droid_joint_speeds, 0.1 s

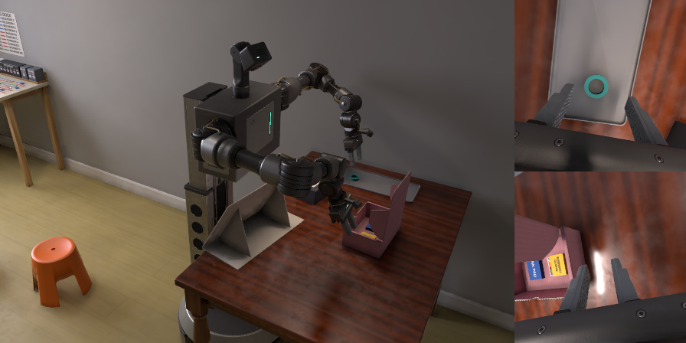R joints 94 17 -106 108 -64 -23 2, 548 -62 161, 38 18 -91, -3 -98 -21, 30. L joints 92 92 -112 117 -58 -14 -73, 363 546 107, 26 -2 -97, -7 -100 0, 71. Torso joints 744. Base. Camera 921 -1431 1184, -42 76 -50, 87 49 1

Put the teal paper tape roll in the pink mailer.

[-0.01, -0.01, 0.00, -0.03, 0.01, 0.01, -0.02, 0.73, -0.44, -0.19, -0.34, -0.30, 0.80, -0.15, -0.27, 0.36, -0.001, 0.000, 0.000, 0.00]
